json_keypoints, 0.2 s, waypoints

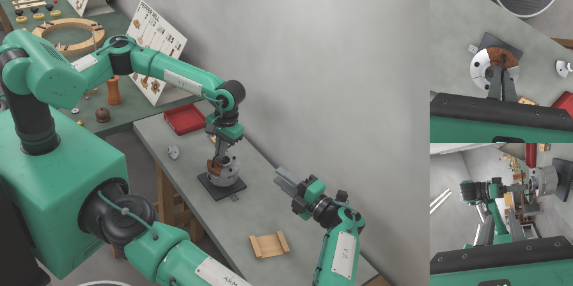R 471 -379 1093, 17 98 1, 0 1 -100, 26. L 510 -155 1015, -8 2 -100, 5 100 2, 4. Base. Camera -237 -661 1855, 61 43 -66, 61 -79 5
{"right": {"points": [450.3, -496.9, 1091.6, 471.2, -379.1, 1116.1, 471.3, -378.5, 1070.6]}, "left": {"points": [519.8, -157.7, 1134.6, 510.2, -143.4, 1015.2, 509.0, -167.2, 1014.9]}, "base": [0.0, 0.0, 0.000]}

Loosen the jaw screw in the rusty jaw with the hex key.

{"right": {"points": [450.1, -497.2, 1091.8, 471.1, -379.4, 1116.3, 471.2, -378.7, 1070.8]}, "left": {"points": [510.6, -146.4, 1136.1, 503.5, -136.2, 1016.4, 508.8, -155.5, 1016.1]}, "base": [-0.1, -0.1, 0.000]}
